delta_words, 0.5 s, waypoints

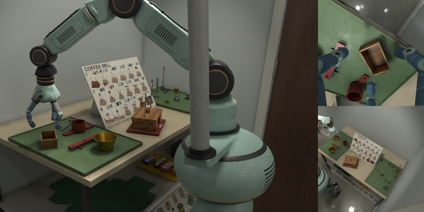R -391 448 1083, 0 100 0, -83 0 55, 88, tips 0 -52 147, 45 26 146, -45 26 147. Base. Camera 563, 2 32 95, 100 -6 0

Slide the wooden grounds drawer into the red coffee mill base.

R left 6 up 5 away 15 ccw 34 close 1t500501500i500500500m499500500 B500500500
